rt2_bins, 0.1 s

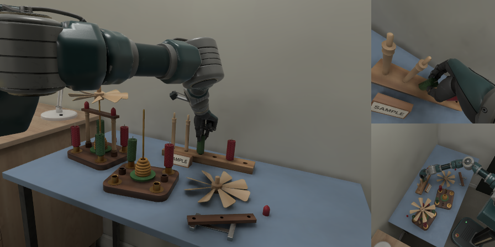R 741 -7 898, -1 0 -100, 99 17 -1, 16, tips 15 32 123, 23 63 125, 6 63 125, -10 40 60, -21 40 54. Base. Camera -104 -580 1248, 76 59 -28, 62 -78 6

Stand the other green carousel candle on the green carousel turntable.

0 128 128 132 128 128 128 254 128 128 128 128 128 128 128 128 128 128 128 128 128 129 127 128 128 128
